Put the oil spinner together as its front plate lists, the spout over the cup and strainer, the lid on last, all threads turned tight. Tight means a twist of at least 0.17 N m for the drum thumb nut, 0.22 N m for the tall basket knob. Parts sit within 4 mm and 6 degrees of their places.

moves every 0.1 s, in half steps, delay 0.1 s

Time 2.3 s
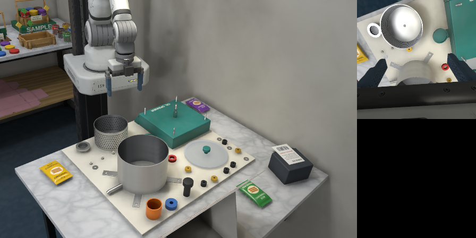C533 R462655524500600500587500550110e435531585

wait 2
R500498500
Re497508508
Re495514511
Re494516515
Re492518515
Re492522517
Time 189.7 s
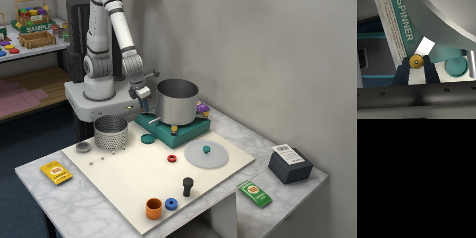C533 R480694560523596515555500416024e428573605

hold
R500500500500504500500
R500500500500512500500
R500500500500524500500
R500498500500534500500
R500498500500540500500
R500498500500544500500
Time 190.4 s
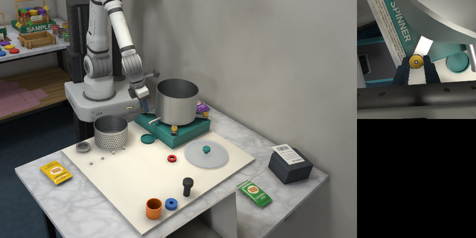C533 R480694560524596513545500411024e427573607

R500500500500544500500
R500500500500542500500
R500498500500526500500
hold
hold
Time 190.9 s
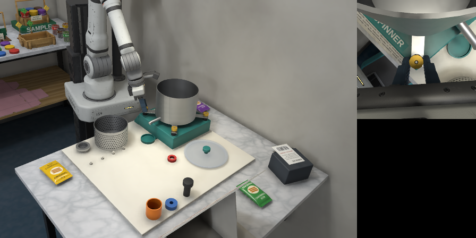C533 R480694560527596502508500400024e424572611

R500498500500500500500
hold
R500498500500508500500
R500498500500524500500
R500498498500536500500
R498500498500540500500
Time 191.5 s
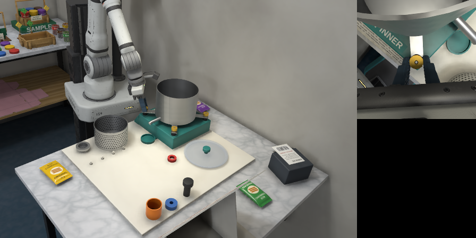C533 R480694560527596499497500400023e424572612

R500500500500534500500
hold
R500498498500506500500
hold
hold
R500498498500514500500
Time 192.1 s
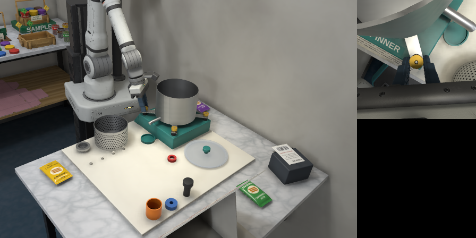C533 R480694560527596494479500402023e422572614

R500498498500526500500
R500498498498522500500
hold
hold
hold
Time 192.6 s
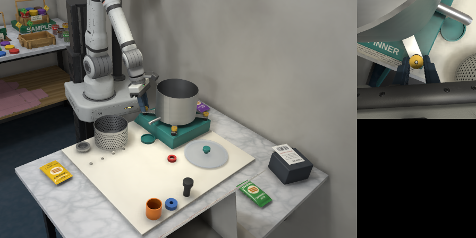C533 R480694560526596491467500406024e422572615

R500500498500500500527
hold
hold
hold
hold
hold
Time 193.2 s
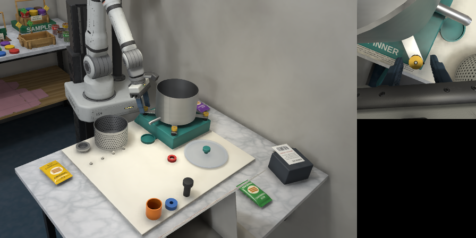C533 R480694560526596491467500406051e422572615

R498486500
R498464500
R502444482502498502500
R508436451504494504500
R516448417503490508500
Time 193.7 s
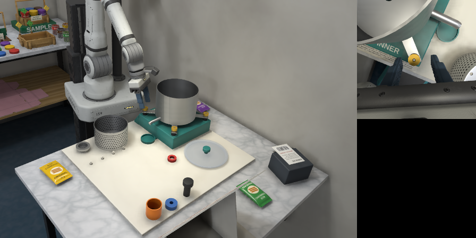C533 R480685557525596491468500405051e419572618

R522468400503486512500
R528490395503484512500
R536508395503484512500
R546524401503486512500
R553538409503486512500
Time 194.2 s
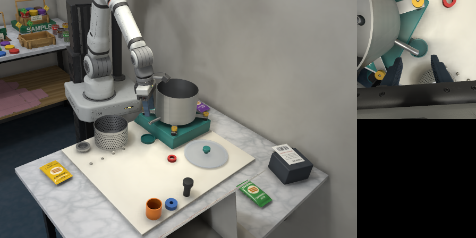C533 R486680534517599497479500402051e431574601

R558550416501486512500
R559556424499486512500
R562562433499488510500
R564568437501488510500
R559566446499490508500
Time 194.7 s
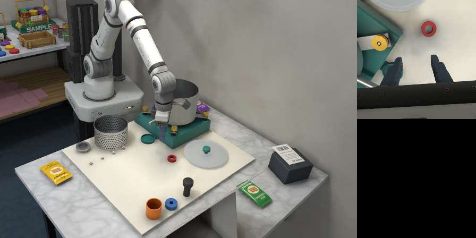C533 R503695510504600500492500400051e450587576

R547556459499492506500
R529534475500494504500
R513514489
R504502498
hold
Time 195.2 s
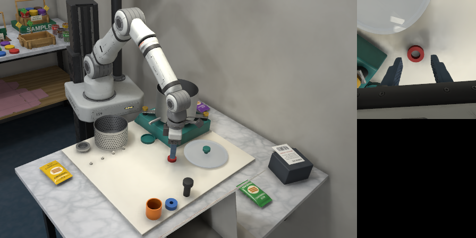C533 R512706502499600501498501400051e462600565

hold
hold
hold
R498498502
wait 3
R500520502
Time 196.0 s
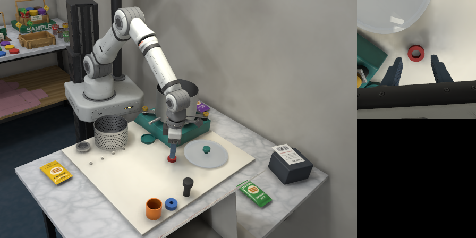C533 R512705503500600500498500400051e462599565

R500540504
R500546502
R500536500
R500520500
hold
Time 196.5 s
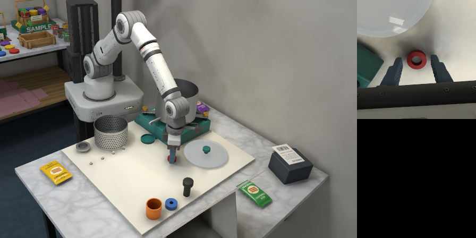C533 R512713503500600500498500400051e464602563

hold
hold
R498498500500500500477
hold
R500498500
hold
